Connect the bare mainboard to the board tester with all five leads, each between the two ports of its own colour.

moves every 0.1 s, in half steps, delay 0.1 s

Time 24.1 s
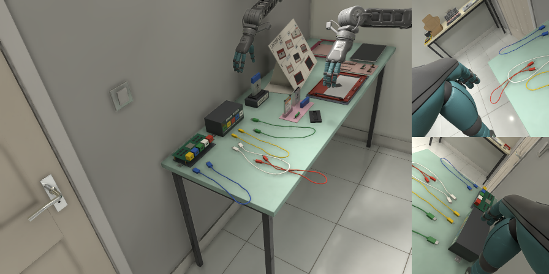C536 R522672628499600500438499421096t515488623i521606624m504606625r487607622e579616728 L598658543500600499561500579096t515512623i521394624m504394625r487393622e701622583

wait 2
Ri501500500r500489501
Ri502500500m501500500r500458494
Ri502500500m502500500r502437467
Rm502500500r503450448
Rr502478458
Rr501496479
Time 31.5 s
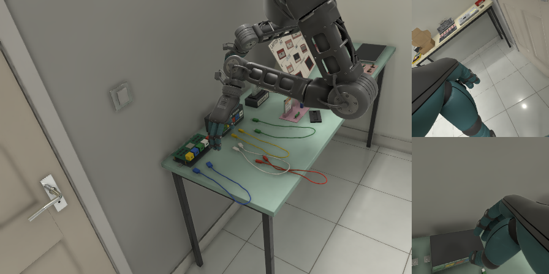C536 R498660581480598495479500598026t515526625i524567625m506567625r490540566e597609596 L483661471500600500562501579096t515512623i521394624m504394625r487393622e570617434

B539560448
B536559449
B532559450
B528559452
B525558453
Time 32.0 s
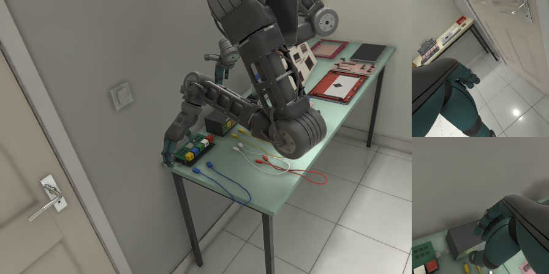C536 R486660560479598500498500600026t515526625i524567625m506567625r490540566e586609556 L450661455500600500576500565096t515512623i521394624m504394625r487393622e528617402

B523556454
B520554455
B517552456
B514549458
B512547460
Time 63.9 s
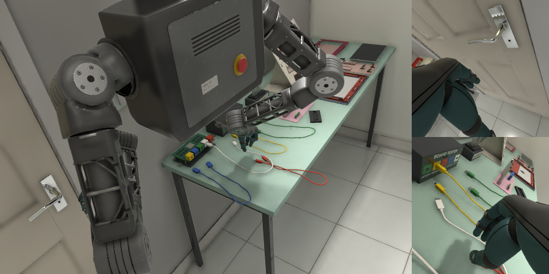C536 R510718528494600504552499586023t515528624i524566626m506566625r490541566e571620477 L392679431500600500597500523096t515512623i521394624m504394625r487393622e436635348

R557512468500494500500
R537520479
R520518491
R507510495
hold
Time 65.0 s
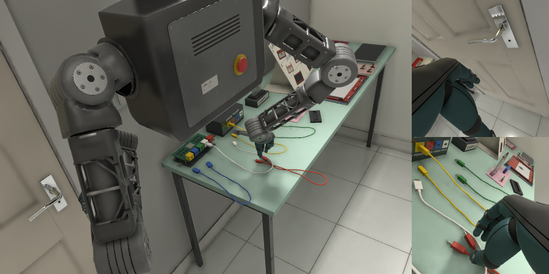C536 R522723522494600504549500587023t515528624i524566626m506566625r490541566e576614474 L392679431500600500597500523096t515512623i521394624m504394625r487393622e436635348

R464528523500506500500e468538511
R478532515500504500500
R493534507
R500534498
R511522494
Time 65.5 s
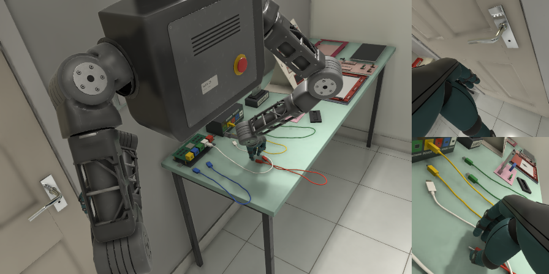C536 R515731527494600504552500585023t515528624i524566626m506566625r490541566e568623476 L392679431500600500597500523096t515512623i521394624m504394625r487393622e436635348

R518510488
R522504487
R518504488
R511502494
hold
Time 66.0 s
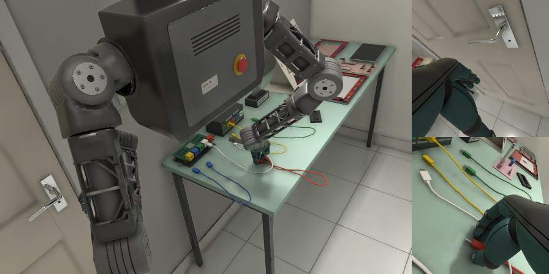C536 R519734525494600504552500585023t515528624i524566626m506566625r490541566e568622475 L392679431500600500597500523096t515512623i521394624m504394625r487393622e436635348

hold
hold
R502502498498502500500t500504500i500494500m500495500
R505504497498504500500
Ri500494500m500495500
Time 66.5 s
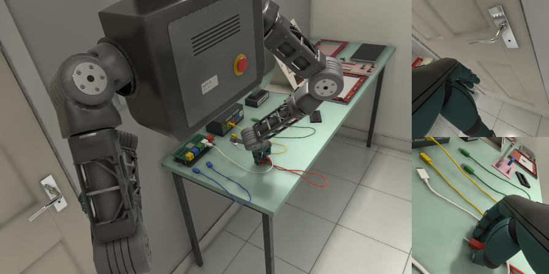C536 R520734524494600504553500585019t515529624i524563626m506564625r490541566e568622474 L392679431500600500597500523096t515512623i521394624m504394625r487393622e436635348

Rt500503500i500494499m500495500
Rt500503500i500494499m500495500
Rt500504500i500494500m500495500
Rt500499500i500501500m500495500
R500500498t501503499i499499499m500499499
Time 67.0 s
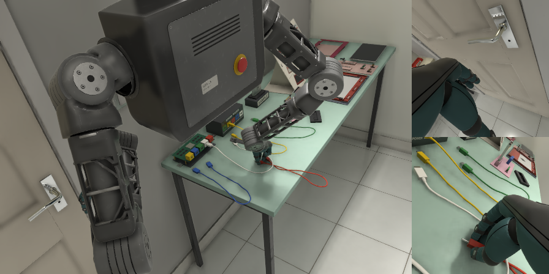C536 R520735524494600504553500584009t515532625i524556626m507556625r490541566e568622474 L392679431500600500597500523096t515512623i521394624m504394625r487393622e436635348

R500490498t501509497i499497498m499498498r500500498
R496478501t501514496i499494498m499497498r500500497e513488506
R484464514
R466458527502502500500m500495498r500500497
R441472544502506500500m500494497r500500497
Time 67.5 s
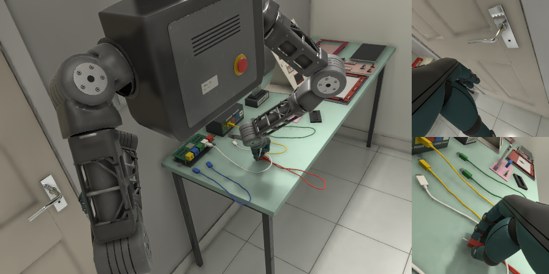C536 R518729526494600504554500584007t515534624i524556625m506557625r490541563e570621475 L392679431500600500597500523096t515512623i521394624m504394625r487393622e436635348

R421488557500508500500i498494498e450548525
R410496564500508498500r500500497e436556533
R412498564500508498500e428554534
R412498564500508500500e424550533
R414496564502506500500r500501498e422546535
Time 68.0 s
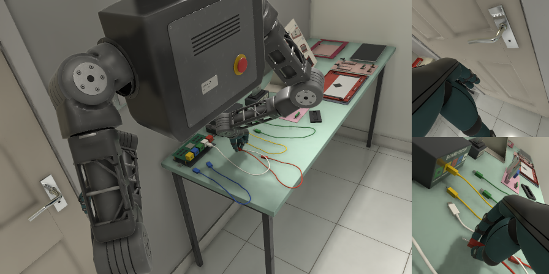C536 R497726541495600505560499580007t515534624i523556625m506556625r490541559e557632481 L392679431500600500597500523096t515512623i521394624m504394625r487393622e437635348

R421496557502506498500e424538533
R432498547500506498500
R450498535500504500500r500501499
R470498524
R488500510
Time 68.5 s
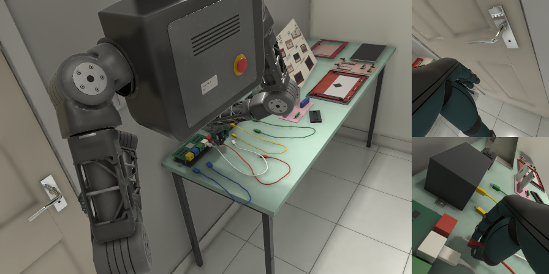C536 R479725554496600506564498577007t515534624i523556625m506556625r490542557e538641489 L392679431499600500597501523096t515512623i521394624m504394625r487393622e437635348

hold
hold
R500500500
R500500502
R495500507500502500500
R490500515
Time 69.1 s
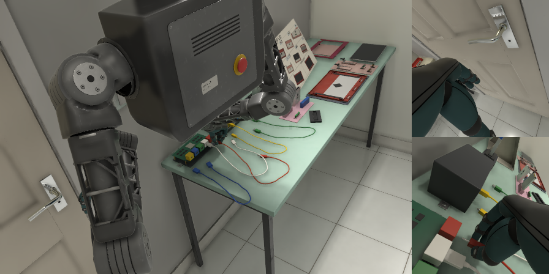C536 R478725555496600506564498577007t515534624i523556625m506556625r490542556e536642490 L392679431500600500597500523096t515512623i521394624m504394625r487393622e436635348

R488500512
R493498507
R496498501
R496496501
R496498501
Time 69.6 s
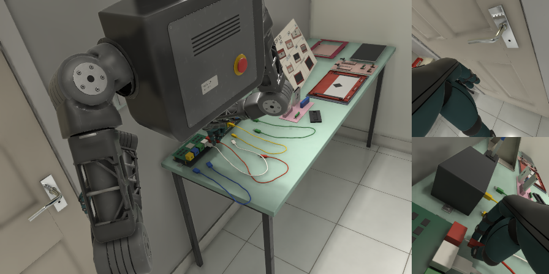C536 R476725558496600506564498577007t515534624i523556625m506556625r490542556e534642491 L392679431500600500597500523096t515512623i521394624m504394625r487393622e436635348

R495500503502502500500
R495500503
R493500503
hold
hold
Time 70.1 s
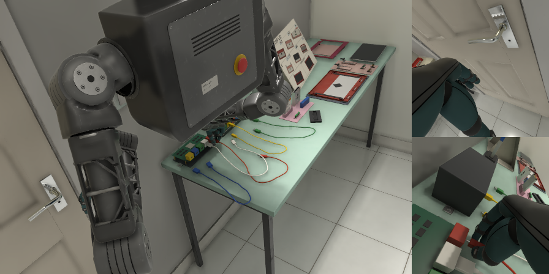C536 R475725558496600507565497576007t514534624i523556625m506556625r490542556e533643492 L392679431500600500597500523096t515512623i521394624m504394625r487393622e436635348

hold
R491500505t502519493i499490496m499491496
R484498510500502502500t503529487i498485493m499486493
R480498511t504529487
R476498511502504502500i496485493r500501499
R470496512504504503500m499485492
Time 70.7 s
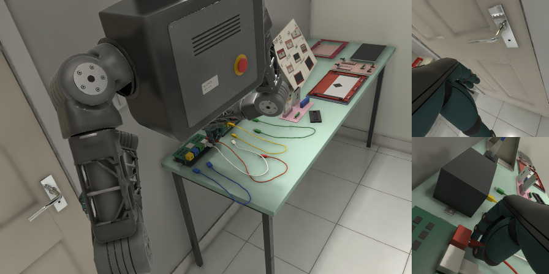C536 R474725559497600506566497575005t512535623i525555625m506556625r490542556e531643492 L393679431500600500597500523096t515512623i521394624m504394625r487393622e436635348

R464494513503506505500t506528488
R461492515501506506500
R461492515503504507500t508529487
R460492512
R462492511
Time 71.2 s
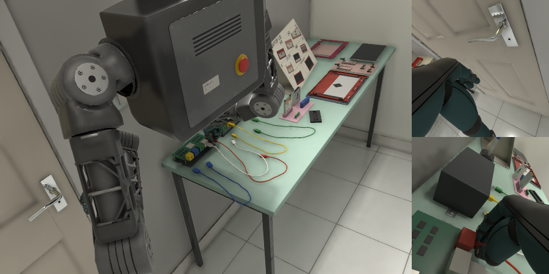C536 R472725560497600508571496571005t509537623i521556625m506557625r490543556e526644493 L393679431500600500597500523096t515512623i521394624m504394625r487393622e436635348

R475494508501494504500
R487496504499490504500e517496509
R496496501498488502500
R504498501498490502500
R502498498500494500500
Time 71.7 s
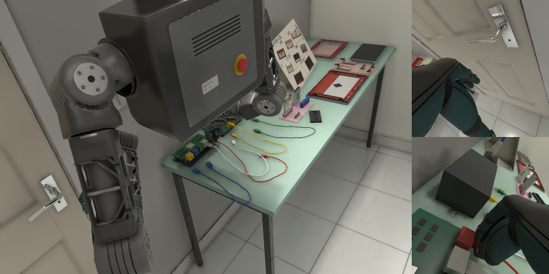C536 R472725560497600507566497575005t512537623i521556625m507557625r490543556e529643493 L392679431500600500597500523096t515512623i521394624m504394625r487393622e437635348

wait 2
Rt504522491i499488495m499489494
Rt501508498i500496499m500496499
Rt500499500i500501500m500501500
R500500498t500497500i500503500m500503500
Rt500496500i499505500m500505500
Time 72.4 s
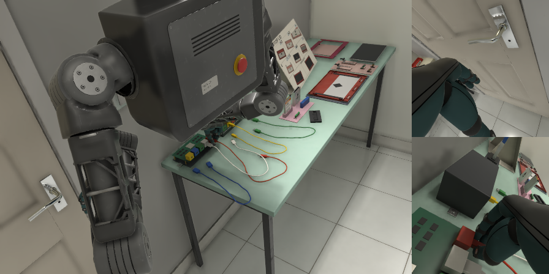C536 R472725560497600507565497576009t512535624i522558625m507559626r490543556e531643493 L392679431500600500597500523096t515512623i521394624m504394625r487393622e436635348

Rm500503500
Rm500503500r500499501
Rt502499501i501501500r500498505
R500498500t502499501i502501500r500497506
R502488498i502501500r500498507
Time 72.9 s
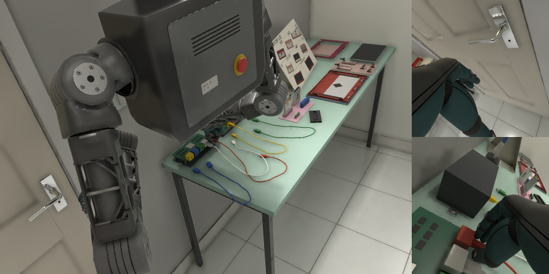C536 R472725559497600507565497576017t513531624i521562625m507563626r490542559e531643493 L392679431500600500597500523096t515512623i521394624m504394625r487393622e436635348

R509478495498498500500t501499500m499500500r500499505
R526470488500492502500
R548468479500484502500t501500500i501500500r500500502
R576480465500476500500t501500500
R593494457500468500500r500500501e617442487
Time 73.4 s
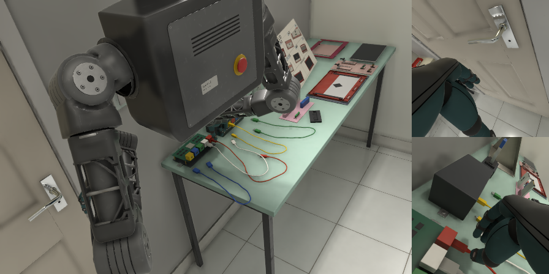C536 R480718556495600506558498581018t514530624i523563625m506563626r490540565e540640491 L392679431500600500597500523096t515512623i521394624m504394625r487393622e436635348

R602500452500464502500e620426493
R602500454500464502500e612416496
R600500454500464502500e597410498
R598498454498464502500e585406500
R600498452498464502500e572406503
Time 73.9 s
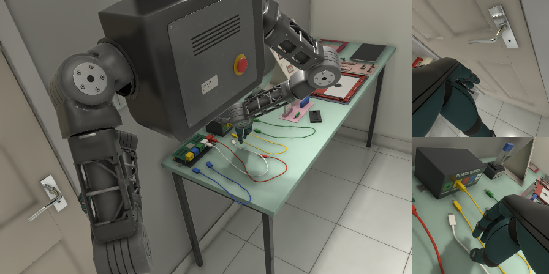C536 R507718543493600504528498596018t515530624i524563625m506563626r490540566e570620489 L392679431500600500597500523096t515512623i521394624m504394625r487393622e436635348

R598500454500466502500e561412501
R589504459500470502500
R576510465500476502500
R552516475500486500500
R531520484500494500500
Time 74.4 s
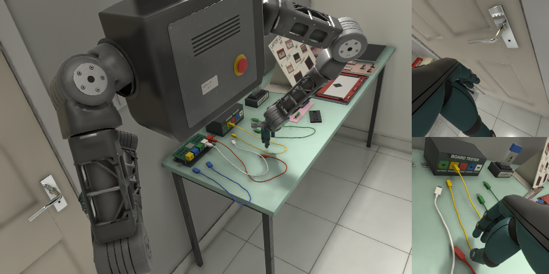C536 R530719532491600501501499600018t515530624i524563625m506563626r490540566e585600487 L392679431500600500597500523096t515512623i521394624m504394625r487393622e436635348

R511514494
hold
R500500500
hold
Rt500498500i500503500m500502500
R498506502500506500500
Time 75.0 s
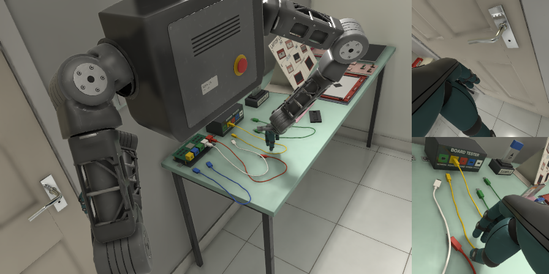C536 R533722530491600501500499600018t515530624i524563625m506564626r490540566e585599484 L392679431500600500597500523096t515512623i521394624m504394625r487393622e436635348

R495512503500512500500t500498500i500502500e490518499
R492520501500520500500e485528494
R492526503500522500500
R492534501498518500500
R494538501500510500500
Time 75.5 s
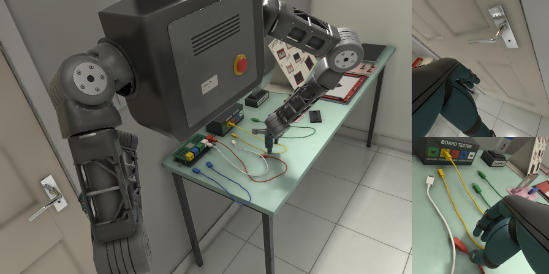C536 R531727531490600502514500599023t515528624i524566625m506565626r490540566e582605482 L392679431500600500597500523096t515512623i521394624m504394625r487393622e436635348

R492536503500504500500
R487530504
R483518508
R480506509
R487502504
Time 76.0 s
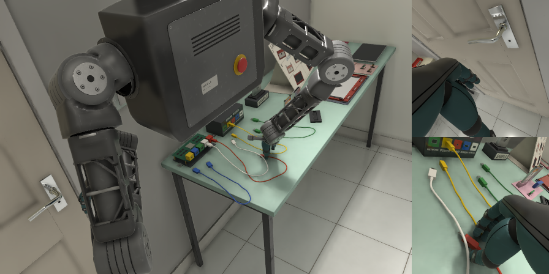C536 R527734532491600502517500599023t515528624i524566625m506565626r490540566e576613481 L392679431500600500597500523096t515512623i521394624m504394625r487393622e436635348

hold
hold
hold
R500500502500512500500t500506500i500495500m500494500
R497502504500522500500e489512492
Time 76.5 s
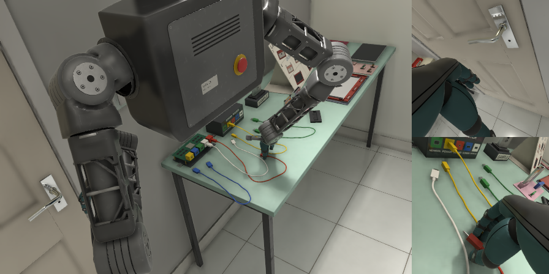C536 R526734533491600502518500598022t515528624i524566625m506565626r490540566e576614481 L392679431500600500597500523096t515512623i521394624m504394625r487393622e436635348

R495504503500524500500i500494500m500494500
R499502504500520500500t500505500i500494500m500494500
R500502502500512500500t500504500i500494500m500495500
Rt500499500i500498500m500495500
Rt501505498i499498499m500499499
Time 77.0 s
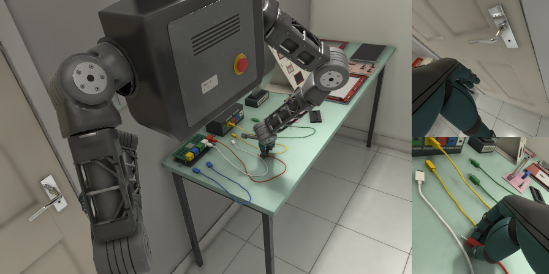C536 R526734534491600504534500594009t515533625i524558626m506557626r490540566e573617479 L392679431500600500597500523096t515512623i521394624m504394625r487393622e436634348

R498502498t501511496i499496498m500497498r500501498
R498492498t502516495i499494498m500496497r500500497
R500478500t501514496i499494498r500500497
R502454502m500494497r500500497
R499438506500502500500t501512496i498493497r500500497e531462511
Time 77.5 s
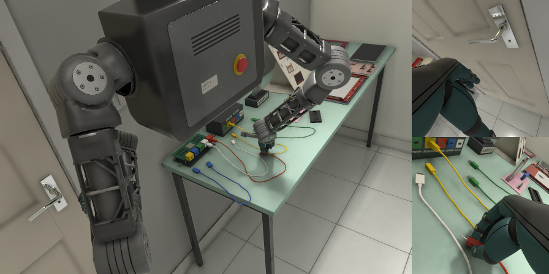C536 R526731534491600503534500594007t515536624i524558626m506557625r490540563e574616478 L392679431500600500597500523096t515512623i521394624m504394625r487393622e436634348

R490436525500504500500r500500497e525468522
R480444552500508500500e509486532
R472466579500512500500i499494498r500501497e490512539
R466490594502514498500e471536546
R463500600502516498500e460546549
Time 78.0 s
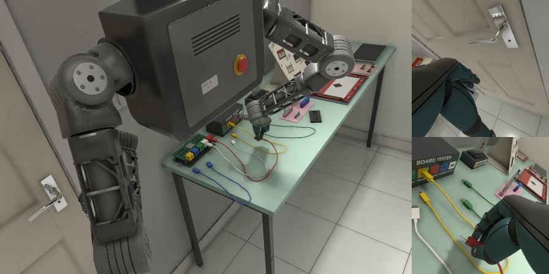C536 R522718546491600504541500591007t515535624i524557625m507557625r490541558e578611485 L392679431500600500597500523096t515512623i521394624m504394625r487393622e436635348

R463500598500516498500r500501498e455546548
R465500598500516498500e450544549
R465500600502516500500e444542550
R463500600502516500500e440540552
R466502596500516498500e434538551
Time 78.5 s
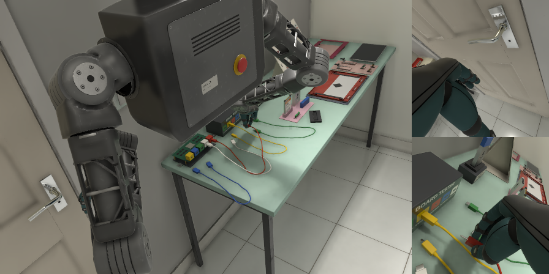C536 R512718574493600507554498584007t515535624i524558625m507557625r490542556e565623498 L392679431500600500597500523096t515512623i521394624m504394625r487393622e436635348

R470514580500514498500e433534543
R475526559502510500500e438528533
R483534530
R494530511
R500518502
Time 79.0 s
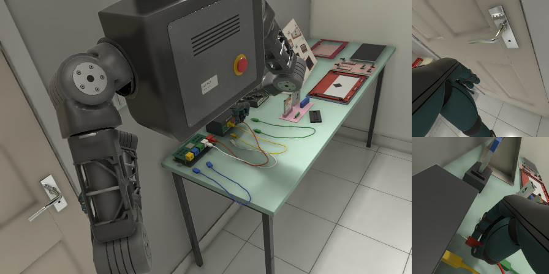C536 R505724590494600508562498579007t515535624i524558625m507557625r490542556e549631508 L392679431499600500597500523096t515512623i521394624m504394625r487393622e436635348

hold
hold
hold
R497500504500496500500
R495500507500494500500
R495498507500492500500
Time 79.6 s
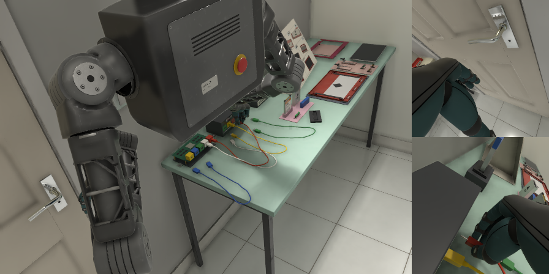C536 R505725590494600508561497579007t515535624i524558625m507557625r490542556e547632508 L392679431500600500597500523096t515512623i521394624m504394625r487393622e436635348

R495498505500492500500
R495500505
R495500505
R494498501
R496496499
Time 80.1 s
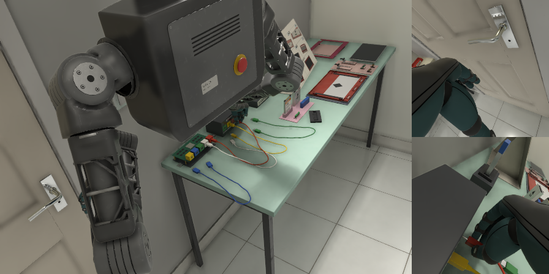C536 R504725592494600508557497582007t515535624i524558625m507557625r490542556e547632510 L392679431500600500597500523096t515512623i521394624m504394625r487393622e436635348

R496498501
R495500503
R493500503500502500500
R493498503t503512496m499493497r500501500
hold
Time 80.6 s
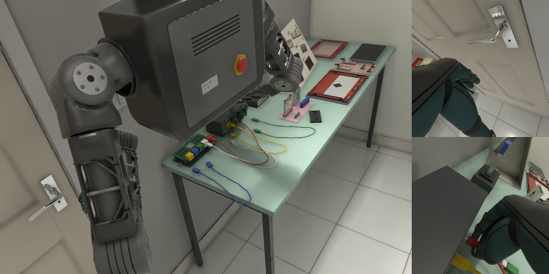C536 R503725592494600508557497582007t515535624i524558625m507557625r490542556e546632510 L392679431500600500597500523096t515512623i521394624m504394625r487393622e436635348

hold
R498500502
hold
Rt502516495i499492498m499493497
R493500505t503525490i498488496m499488494r500500501
R487500508t504531486i497485494m499485492
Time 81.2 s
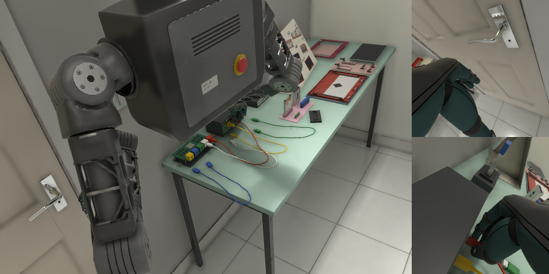C536 R502725592494600508558497582007t515535624i524558626m506556625r490543556e546632510 L392679431500600500597500523096t515512623i521394624m504394625r487393622e436635348

R482498510502502502500i497484493
R478498511502504502500m498484491r500500499
R472496512501506504500
R468496511501506504500t506531486i496485494
R462494513503504505500
